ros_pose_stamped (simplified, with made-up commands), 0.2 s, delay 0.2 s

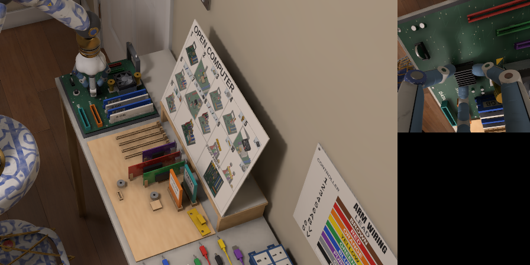R 448 224 35, 0 0 -100, 71 -71 0, 31, tips 0 -23 146, 20 11 145, -21 11 146. Base. Camera 121 -1083 1516, 29 55 -78, 91 -40 6
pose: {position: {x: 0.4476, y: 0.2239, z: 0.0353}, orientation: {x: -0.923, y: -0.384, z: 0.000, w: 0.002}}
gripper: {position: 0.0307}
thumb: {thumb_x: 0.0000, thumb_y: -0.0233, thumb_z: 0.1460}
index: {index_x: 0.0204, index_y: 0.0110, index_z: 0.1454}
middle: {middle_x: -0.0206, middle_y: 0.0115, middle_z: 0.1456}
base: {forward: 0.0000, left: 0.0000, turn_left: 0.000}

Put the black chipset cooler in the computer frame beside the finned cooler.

pose: {position: {x: 0.4476, y: 0.2240, z: 0.0318}, orientation: {x: -0.922, y: -0.386, z: -0.004, w: 0.005}}
gripper: {position: 0.0160}
thumb: {thumb_x: 0.0000, thumb_y: -0.0163, thumb_z: 0.1430}
index: {index_x: 0.0134, index_y: 0.0060, index_z: 0.1423}
middle: {middle_x: -0.0135, middle_y: 0.0054, middle_z: 0.1424}
base: {forward: 0.0001, left: -0.0001, turn_left: 0.000}
